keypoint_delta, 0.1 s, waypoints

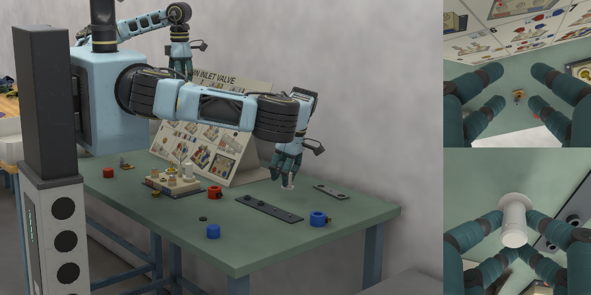R 159 519 1552, -21 97 12, -49 0 -87, 15, tips 19 -18 131, 19 14 131, -19 7 130, -19 -4 130. L -132 321 1922, 0 100 0, 35 0 -94, 24, tips 19 20 131, 19 -20 131, -19 -19 131, -19 19 131. Base. Camera 1354, 0 27 96, 100 1 0

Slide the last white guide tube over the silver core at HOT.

R500499501492499487506499511t500508497i500487495m500488494r500512493 L501500500500501496497500505t500500501i500500500m500501499r500500499 B500500500
